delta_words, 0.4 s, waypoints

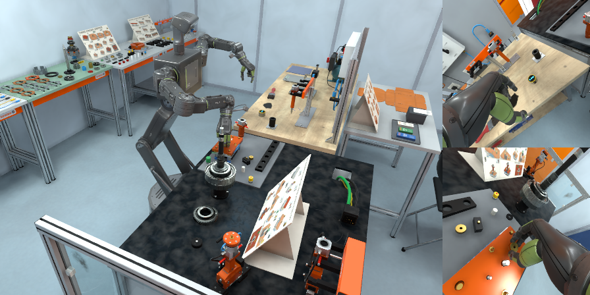R 55 881 1423, 0 100 0, -9 0 -100, 15, tips 16 31 124, 24 61 126, 5 61 125, -11 43 56, -22 42 51. L 200 768 2069, 0 100 0, -84 0 54, 34, tips 15 -13 124, 15 -80 125, 6 -43 74, -10 -40 66, -21 -39 60. Base. Camera 1834, 2 54 84, 100 -3 0

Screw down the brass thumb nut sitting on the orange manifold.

R right 1 up 2 away 2 tipnear 1 cw 29 close 14t500500500i500500500m500500500r500500500l501499501 L away 1 tipnear 1 open 1t500500500i501501499m500500500r500500500l501501501 B500500500
